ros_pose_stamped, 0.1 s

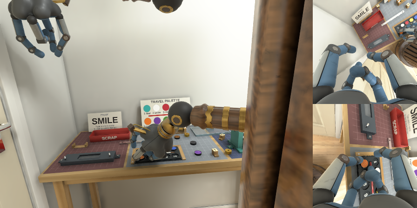R 488 161 27, 55 40 -74, 59 -81 0, 29, tips 0 -22 179, 50 0 179, 0 27 178, 26 0 113. L 542 434 448, 39 0 -92, 0 -100 0, 30, tips 0 22 179, 50 0 179, 0 -27 179, 26 0 114. Camera -128 247 402, 94 -25 -25, -27 -96 -6
right_pose: {position: {x: 0.4881, y: 0.1607, z: 0.0271}, orientation: {x: -0.886, y: -0.288, z: -0.347, w: 0.111}}
right_gripper: {position: 0.0294}
right_thumb: {thumb_x: 0.0000, thumb_y: -0.0219, thumb_z: 0.1788}
right_index: {index_x: 0.0498, index_y: 0.0000, index_z: 0.1789}
right_middle: {middle_x: 0.0003, middle_y: 0.0270, middle_z: 0.1784}
right_ring: {ring_x: 0.0259, ring_y: 0.0000, ring_z: 0.1135}
left_pose: {position: {x: 0.5415, y: 0.4338, z: 0.4480}, orientation: {x: 0.980, y: -0.002, z: 0.197, w: 0.001}}
left_gripper: {position: 0.0296}
left_thumb: {thumb_x: 0.0000, thumb_y: 0.0221, thumb_z: 0.1787}
left_index: {index_x: 0.0495, index_y: 0.0000, index_z: 0.1794}
left_middle: {middle_x: -0.0001, middle_y: -0.0271, middle_z: 0.1787}
left_ring: {ring_x: 0.0260, ring_y: 0.0000, ring_z: 0.1136}

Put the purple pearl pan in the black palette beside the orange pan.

right_pose: {position: {x: 0.4881, y: 0.1606, z: 0.0294}, orientation: {x: -0.886, y: -0.288, z: -0.346, w: 0.111}}
right_gripper: {position: 0.0290}
right_thumb: {thumb_x: 0.0000, thumb_y: -0.0225, thumb_z: 0.1786}
right_index: {index_x: 0.0495, index_y: 0.0000, index_z: 0.1789}
right_middle: {middle_x: 0.0003, middle_y: 0.0263, middle_z: 0.1784}
right_ring: {ring_x: 0.0259, ring_y: 0.0000, ring_z: 0.1137}
left_gripper: {position: 0.0291}
left_thumb: {thumb_x: 0.0000, thumb_y: 0.0218, thumb_z: 0.1793}
left_index: {index_x: 0.0494, index_y: 0.0000, index_z: 0.1794}
left_middle: {middle_x: -0.0001, middle_y: -0.0270, middle_z: 0.1787}
left_ring: {ring_x: 0.0258, ring_y: 0.0000, ring_z: 0.1138}
